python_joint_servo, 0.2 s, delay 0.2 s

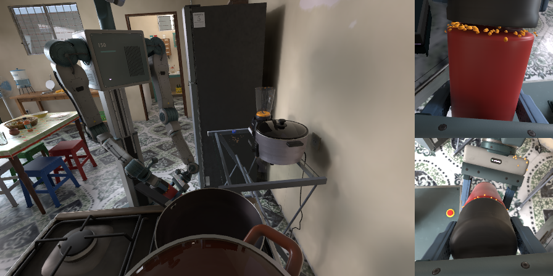R joints -8 -8 85 25 -78 80, 383 -68 755, 0 53 -85, 100 5 3, 73. L joints 15 -8 28 -133 69 -125, 382 -23 656, -24 -77 -60, -97 22 11, 74. Torso joints 939. Camera 1173 -497 1422, -63 65 -42, 74 67 -6
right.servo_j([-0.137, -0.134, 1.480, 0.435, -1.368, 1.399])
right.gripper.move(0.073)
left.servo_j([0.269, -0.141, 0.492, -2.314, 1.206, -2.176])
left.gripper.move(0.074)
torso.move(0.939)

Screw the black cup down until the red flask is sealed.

right.servo_j([-0.139, -0.136, 1.483, 0.431, -1.363, 1.415])
right.gripper.move(0.110)
left.servo_j([0.251, -0.140, 0.521, -2.308, 1.200, -2.165])
left.gripper.move(0.064)
